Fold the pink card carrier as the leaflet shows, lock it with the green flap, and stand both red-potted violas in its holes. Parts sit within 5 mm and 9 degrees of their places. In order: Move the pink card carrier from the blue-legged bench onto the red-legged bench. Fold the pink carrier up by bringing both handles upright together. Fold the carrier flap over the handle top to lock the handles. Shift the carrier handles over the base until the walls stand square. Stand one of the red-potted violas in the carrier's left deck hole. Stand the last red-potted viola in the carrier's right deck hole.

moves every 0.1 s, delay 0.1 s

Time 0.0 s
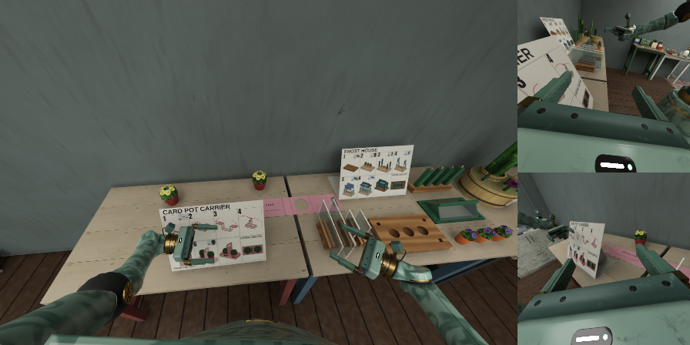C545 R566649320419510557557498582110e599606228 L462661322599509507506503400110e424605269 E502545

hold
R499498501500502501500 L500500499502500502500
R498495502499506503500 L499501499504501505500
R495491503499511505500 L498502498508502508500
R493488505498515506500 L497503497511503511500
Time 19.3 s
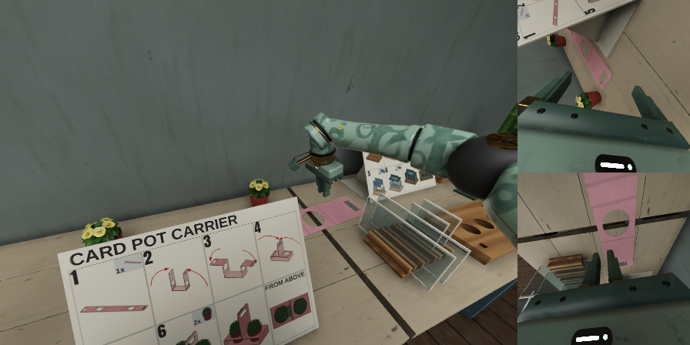C530 R553588371521597510459500591021e583529306 L395591271550562561452578459110e388587176 E491530

R505527500493501515500
R505529500492501517500
R505529500493500518500
R506529500493500518500
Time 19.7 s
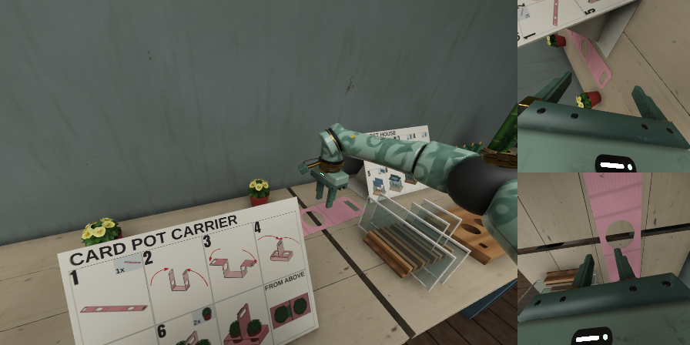C530 R554599371502600500460500592037e587538306 L395590271550562561452578459110e388587175 E491530

R506528500493500517500
R504523500494501514500
R502516500496501510500
R501508500498500506500
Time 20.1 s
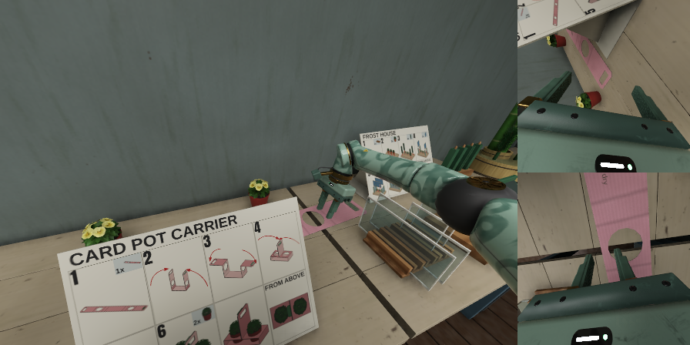C530 R557611371478597490460500592037e586548306 L395590271550562561452578459110e388587175 E491530

hold
hold
hold
hold
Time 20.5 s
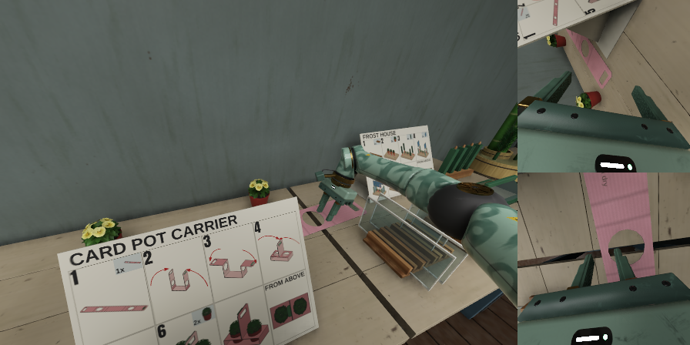C530 R557613371473596488460500592037e585550307 L395591271550562561452578459110e388587175 E491530

hold
R500499499
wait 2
R501499500
hold
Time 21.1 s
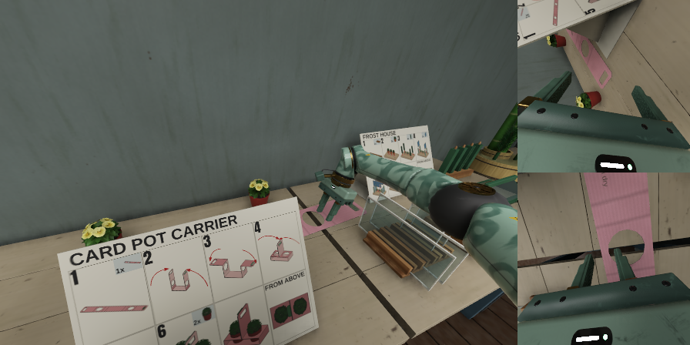C530 R557613371473596489460500592037e585550307 L395590271550562561452578459110e388587175 E491530

R500502499500500500497
R500514499
R501526499
R500530499
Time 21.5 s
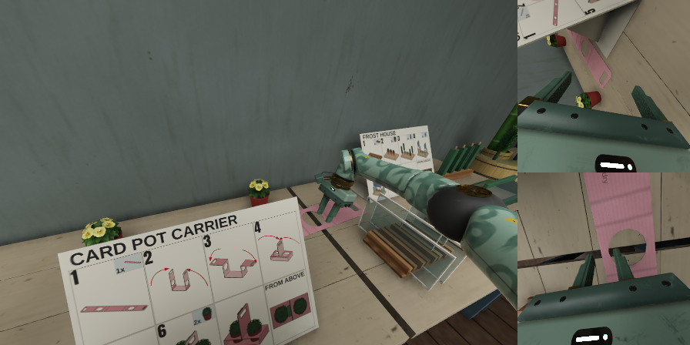C530 R557616371473596489460500592034e585551307 L395591271550562561452578459110e388587176 E491530

R500526499
R500519499
R500512499
R500506500
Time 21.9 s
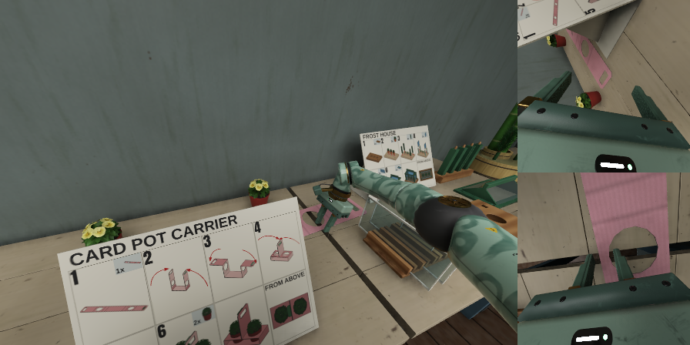C530 R557627370473596488460500592034e582557307 L395590271550562561452578459110e388587175 E491530

hold
hold
R501499500500500500476
hold
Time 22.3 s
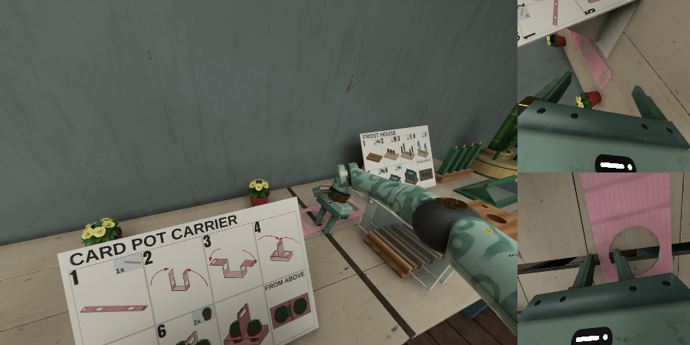C530 R557628370473596488460500592030e581558307 L395591271550562561452578459110e388587175 E491530

hold
hold
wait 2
R500495499501500499500
R500490499501500498500
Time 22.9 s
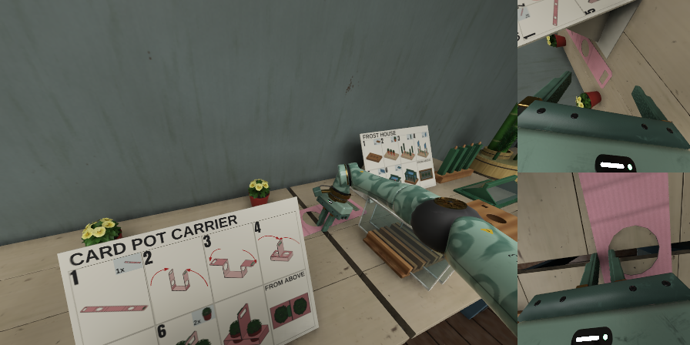C530 R557628370473596488460500592018e581558307 L395590271550562561452578459110e388587175 E491530

R500483499501500498500
R499477500501500497500
R499472501501500496500
R497467502502499495500
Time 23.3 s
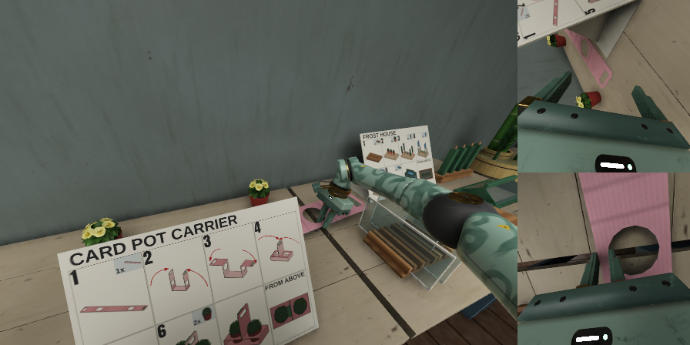C530 R557621370476597490460500592018e585554306 L395591271550562561452578459110e388587175 E491530

R494461503503498494500
R492457505503498493500
R491455506503498493500
R489455506503498493500
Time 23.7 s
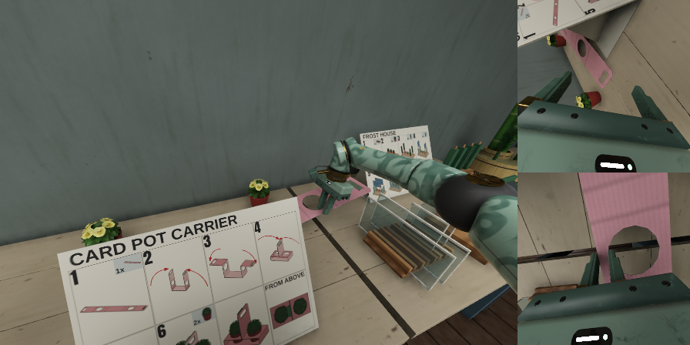C530 R555606372485599494459500591018e585544307 L395590271550562561452578459110e388587175 E491530

R488455506503498493500
R487456505503498493500
R485457505504498492500
R485458505504498492500
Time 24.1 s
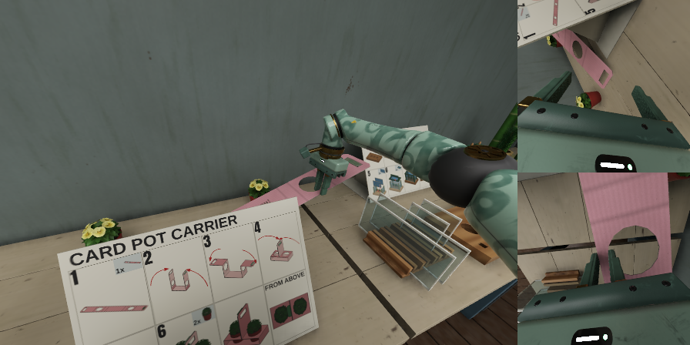C530 R550587375495600498456500590018e578533308 L395591271550562561452578459110e388587175 E491530

R486462505503498493500
R488468504503498494500
R491477503502498496500
R494484502502499497500
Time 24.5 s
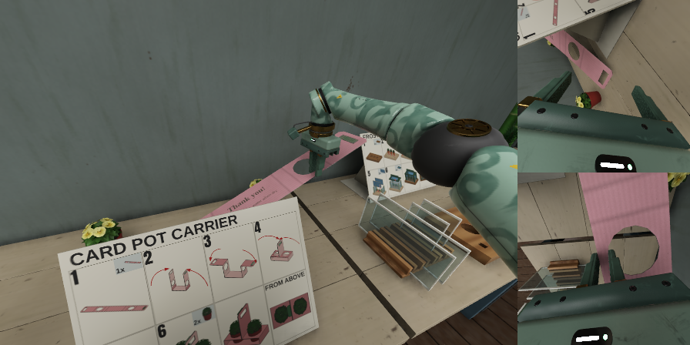C530 R544572377505600503453500588018e568524308 L395591271550562561452578459110e388587175 E491530

R497491501
hold
hold
hold
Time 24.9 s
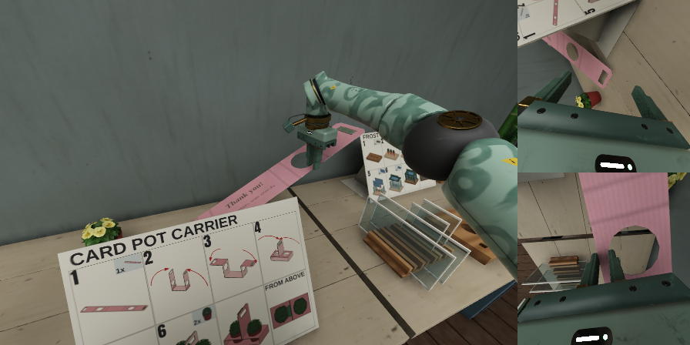C530 R543567377508600504452500588018e564522308 L395591271550562561452578459110e388587175 E491530

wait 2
B499502500
B498505500
B497509500
B496513500
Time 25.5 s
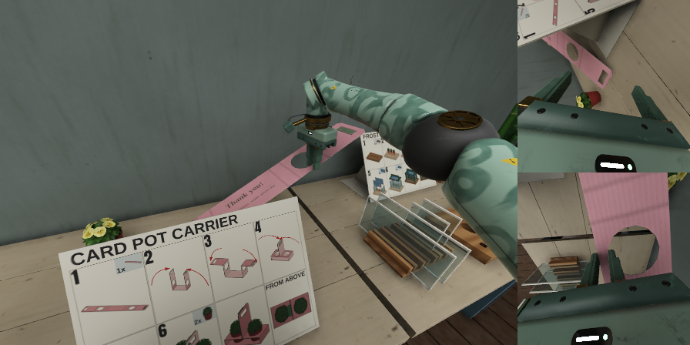C530 R542567377508600504452500588018e563522308 L395590271549562561452578459110e388587175 E491530

B494517500
B492521500
B491525500
B490528500
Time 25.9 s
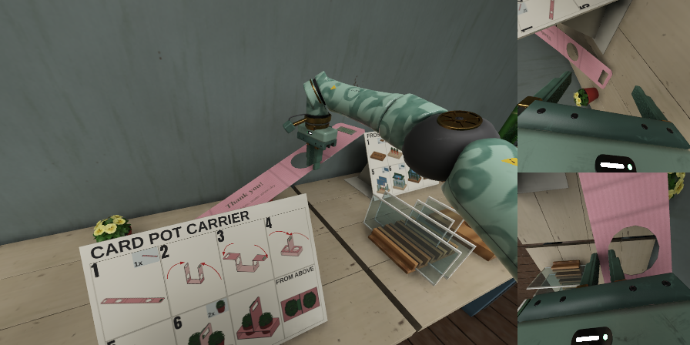C530 R543567377508600504452500588018e564522308 L395590271549562561452578459110e388587175 E491530

B489531500
B488534500
B487537500
B486540500
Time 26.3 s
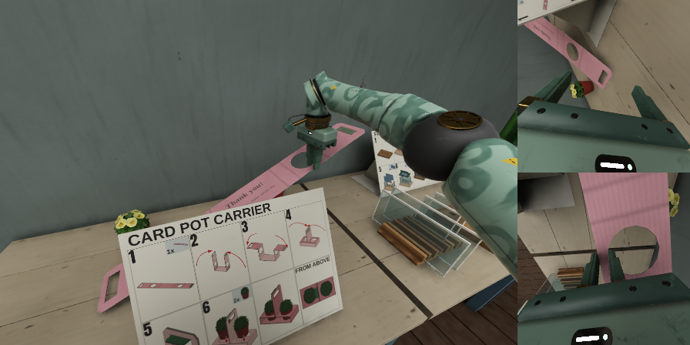C530 R543567377508600504452500588018e564522308 L395590271549562561452578459110e388587175 E491530

B485543500
B485545500
B484546500
B483548500
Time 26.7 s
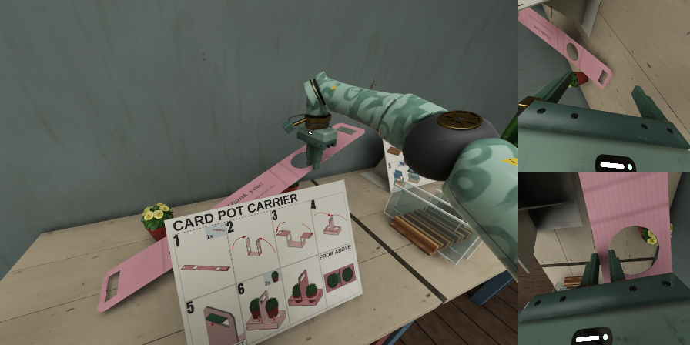C530 R543567377508600504452500588018e564522308 L395590271550562561452578459110e388587175 E491530

B482550500
B482551500
B482551500
B482552500
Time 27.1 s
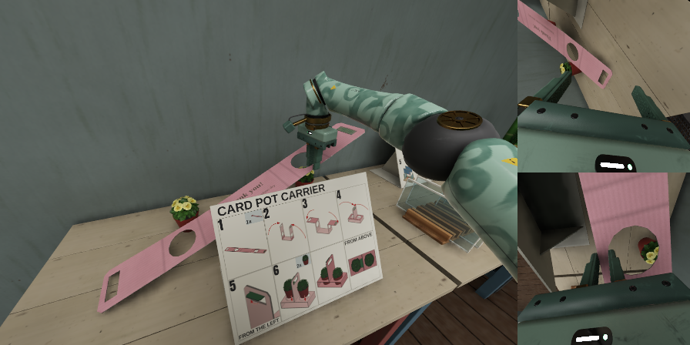C530 R543567377508600504452500588018e564522308 L395591271550562561452578459110e388587175 E491530

B482553500
B481553500
B481552500
B482551500
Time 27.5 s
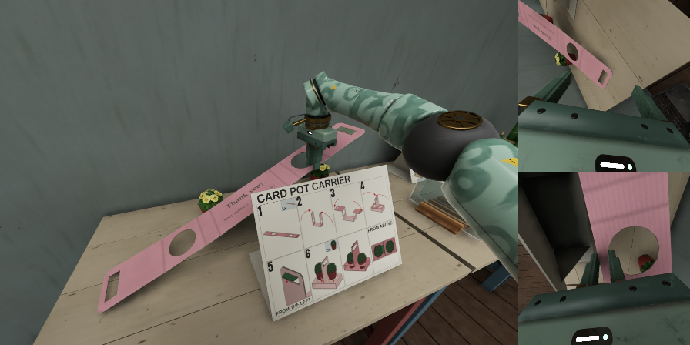C530 R543567377508600504452500588018e564522308 L395591271550562561452578459110e388587175 E491530

B483550500
B483549500
B483547500
B484545500
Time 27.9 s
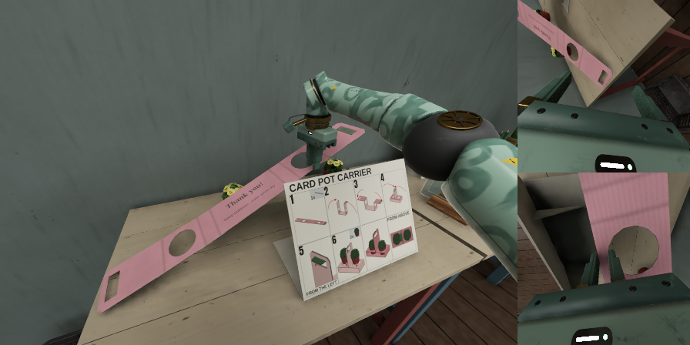C530 R543567377508600504452500588018e564522308 L395591271550562561452578459110e388587175 E491530

B485543500
B486542500
B486539500
B487536500
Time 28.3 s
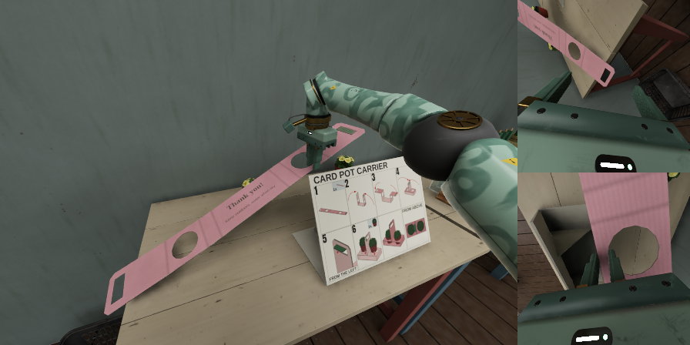C530 R543567377508600504452500588018e564522308 L395591271550562561452578459110e388587175 E491530

B488532500
B490529500
B491526500
B492523500
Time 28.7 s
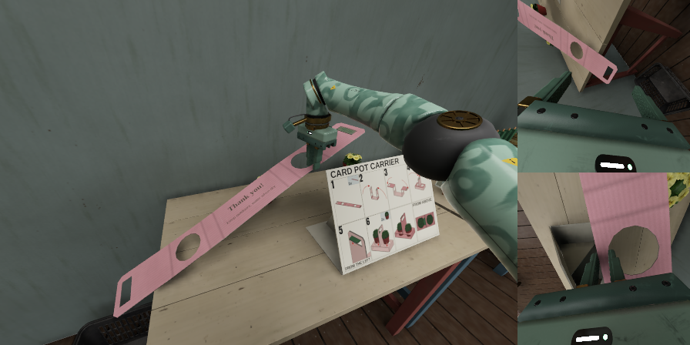C530 R543567377508600504452500588018e564522308 L395591271550562561452578459110e388587176 E491530

B493519500
B495515500
B496511500
B498508500
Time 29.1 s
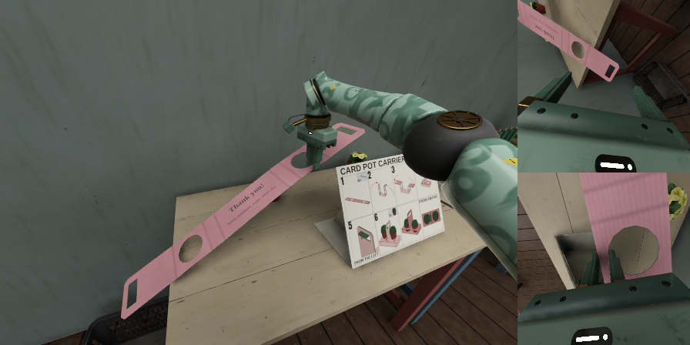C530 R543567377508600504452500588018e564522308 L395591271550562561452578459110e388587176 E491530

hold
hold
hold
hold
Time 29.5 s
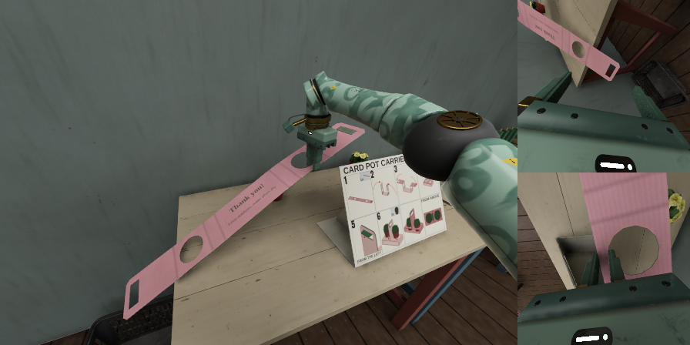C530 R543567377508600504452500588018e564522308 L395591271550562561452578459110e388587175 E491530

hold
hold
hold
hold
E498513
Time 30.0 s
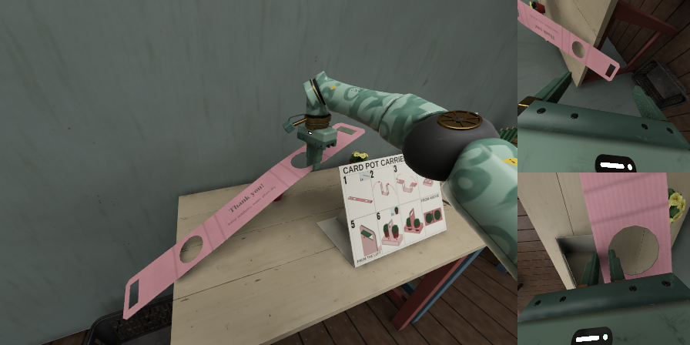C530 R543567377508600504452500588018e564522308 L395590271550562561452578459110e388587175 E491530

E494537
E490561
E488569
E491553
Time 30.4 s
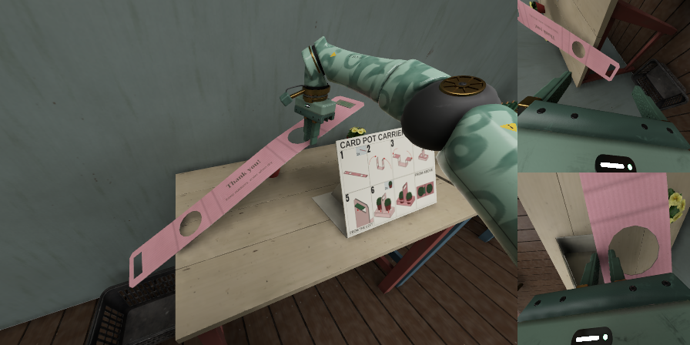C539 R539564380508600505450500587018e562518311 L394587270548562562453578458110e390583174 E490539

hold
hold
hold
hold
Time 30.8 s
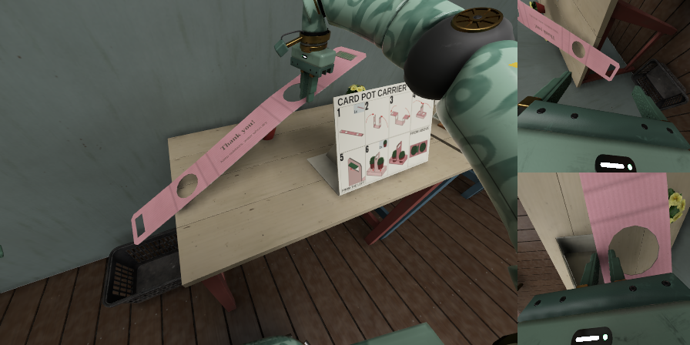C547 R535561383508600505448500586018e560515314 L393584269547562563454578457110e391580173 E489547

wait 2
R498497496501501499500
R496494492501503497500
R493490487502504495500
R491488483503506494500
